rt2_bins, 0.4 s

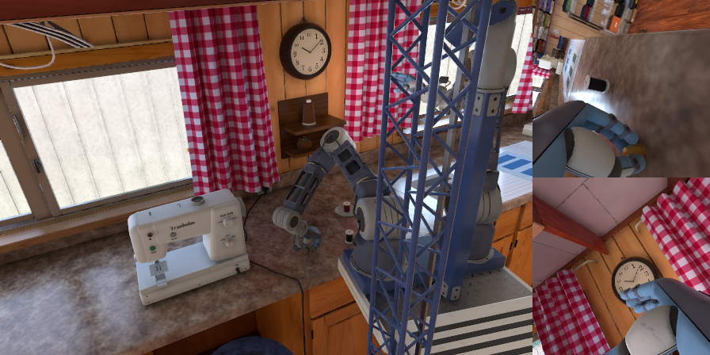R 618 -94 584, 9 99 9, 91 -11 41, 81, tips 13 -10 103, 18 89 104, 3 90 105, -11 90 102. L 497 257 20, 31 3 -95, -13 99 -1, 11, tips 13 -25 105, 20 -47 106, 5 -50 105, -8 -34 56. Camera -547 540 833, 90 -12 -42, -17 -98 -8

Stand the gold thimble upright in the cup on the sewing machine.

0 128 128 128 128 128 128 0 128 128 128 128 128 128 128 128 128 128 128 128 128 128 128 128 128 128 255 129 125 127 128 130 127 128 131 127 128 128 126
